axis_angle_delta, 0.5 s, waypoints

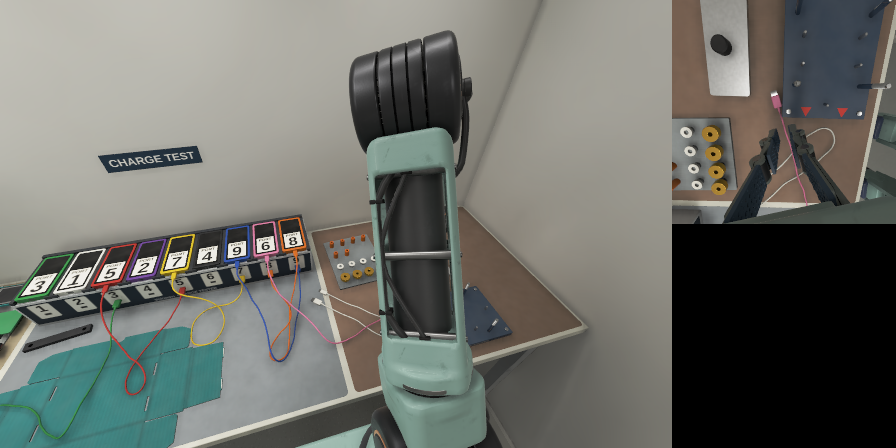R 376 -179 65, 0 0 -100, -96 -30 0, 18. Base. Camera 2 114 699, 73 -19 -65, -25 -97 0

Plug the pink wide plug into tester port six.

position: -0.4 0.9 -4.4; rotation: 0.01 -0.03 1.00 0.1; gripper: 1.7
